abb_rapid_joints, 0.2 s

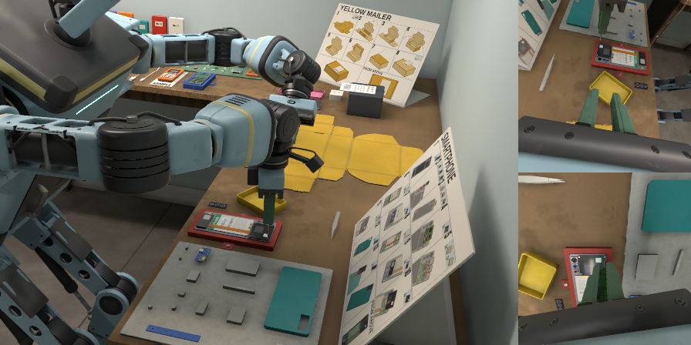R joints 129 14 -100 82 -81 83 -126, 549 -33 76, 0 0 -100, 23 -97 0, 8. L joints 112 55 -78 97 -57 68 -59, 529 181 127, -4 -72 -70, -100 6 0, 20. Torso joints 347. Base. Camera 728 -940 676, -19 86 -48, 97 24 4
T_ROB_R: MoveAbsJ [129.2,13.9,-100.4,82.4,-81.4,82.6,-126.1], vmax, fine, tool0;
T_ROB_R: g_MoveTo 7.8;
T_ROB_L: MoveAbsJ [111.8,55.1,-78.1,96.9,-57.1,67.6,-58.7], vmax, fine, tool0;
T_ROB_L: g_MoveTo 20.3;
Set_torso [346.9];
Set_base [0.0,0.0,0.0];

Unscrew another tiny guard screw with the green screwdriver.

T_ROB_R: MoveAbsJ [129.8,13.8,-100.8,82.4,-80.8,82.5,-102.7], vmax, fine, tool0;
T_ROB_R: g_MoveTo 0.0;
Set_base [0.0,0.1,0.0];
